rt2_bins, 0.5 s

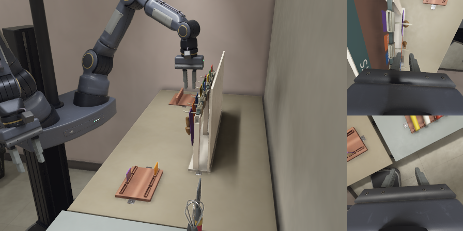R 366 -370 222, 25 0 -97, 1 -100 0, 54. L 512 277 310, 3 1 -100, -93 -37 -4, 22. Base. Camera 1155 -794 717, -51 76 -40, 83 56 0

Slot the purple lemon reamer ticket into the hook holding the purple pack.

0 128 128 128 128 128 128 130 114 41 89 128 130 127 204 128 128 128
